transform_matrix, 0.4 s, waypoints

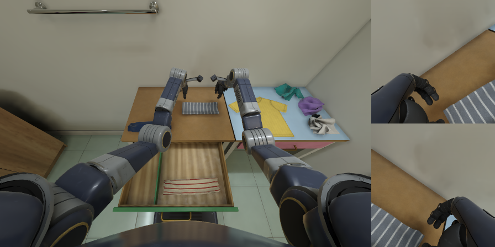R 719 -207 908, -1 8 -100, 100 1 -1, 33, tips 15 23 124, 23 70 126, 6 71 126, -10 40 66, -21 39 60. L 719 5 907, -1 -7 -100, -100 0 1, 33, tips 15 -23 125, 24 -71 125, 6 -71 125, -10 -41 66, -22 -39 60. Base. Head 0 54. Camera 108 -1 1447, 58 0 -82, 0 -100 0
right matrix: -0.007 1.000 -0.010 0.719 0.997 0.008 0.083 -0.207 0.083 -0.009 -0.997 0.908; gripper: 0.033; thumb: 0.015 0.023 0.124; index: 0.023 0.070 0.126; middle: 0.006 0.071 0.126; ring: -0.010 0.040 0.066; little: -0.021 0.039 0.060
left matrix: 0.004 -1.000 -0.010 0.719 -0.998 -0.003 -0.068 0.005 0.068 0.010 -0.998 0.907; gripper: 0.033; thumb: 0.015 -0.023 0.125; index: 0.024 -0.071 0.125; middle: 0.006 -0.071 0.125; ring: -0.010 -0.041 0.066; little: -0.022 -0.039 0.060
base: 0.000 0.000 0.000
head: 0.002 0.951

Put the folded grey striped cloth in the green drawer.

right matrix: -0.002 1.000 -0.001 0.744 0.996 0.002 0.091 -0.209 0.091 -0.001 -0.996 0.912; middle: 0.006 0.070 0.125
left matrix: 0.005 -1.000 -0.001 0.744 -0.998 -0.005 -0.070 0.002 0.070 0.001 -0.998 0.911; little: -0.021 -0.039 0.059
head: -0.001 0.951
